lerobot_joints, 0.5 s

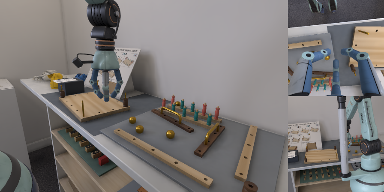R joints -16 9 130 -3 34 -36, 329 101 117, 0 1 -100, 58 81 1, 30, tips 0 -23 146, 20 11 146, -19 11 146. Torso joints 280. Base. Camera 33 -362 284, 69 66 -30, 70 -71 3
{"j1.pos": -16.1, "j2.pos": 9.1, "j3.pos": 129.7, "j4.pos": -2.6, "j5.pos": 33.5, "j6.pos": -36.2, "grip.pos": 21, "thumb_x.pos": 0.0, "thumb_y.pos": -23.1, "thumb_z.pos": 146.1, "index_x.pos": 19.9, "index_y.pos": 11.4, "index_z.pos": 146.1, "middle_x.pos": -19.5, "middle_y.pos": 11.2, "middle_z.pos": 146.0, "t1.pos": 280.0, "forward.pos": 0.0, "left.pos": 0.0, "turn_left.pos": 0.0}

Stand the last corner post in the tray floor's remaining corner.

{"j1.pos": 3.7, "j2.pos": 9.3, "j3.pos": 131.5, "j4.pos": 1.3, "j5.pos": 31.4, "j6.pos": -59.2, "grip.pos": 21, "thumb_x.pos": 0.0, "thumb_y.pos": -22.4, "thumb_z.pos": 146.1, "index_x.pos": 19.6, "index_y.pos": 11.1, "index_z.pos": 146.0, "middle_x.pos": -19.5, "middle_y.pos": 11.4, "middle_z.pos": 146.0, "t1.pos": 280.0, "forward.pos": -0.2, "left.pos": -0.2, "turn_left.pos": 0.0}
